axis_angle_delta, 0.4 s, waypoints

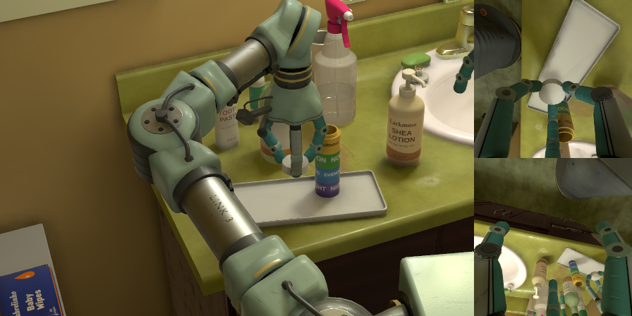R 443 -92 255, 0 0 -100, 0 100 0, 142, tips 0 -82 147, 71 41 147, -71 41 147. L 557 198 114, 0 0 -100, 54 84 0, 37, tips 0 25 146, 24 -14 146, -23 -14 146. Base. Camera -518 310 853, 83 -1 -56, -6 -100 -6

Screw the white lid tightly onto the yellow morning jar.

right position: 0.0 0.0 0.0
left position: 2.5 -3.2 4.8; rotation: 0.00 0.00 1.00 60.8; gripper: 2.2; thumb: 0.0 -2.5 -1.2; index: -3.1 1.9 -2.0; middle: 3.1 1.8 -2.0
base: 0.0 0.0 0.0
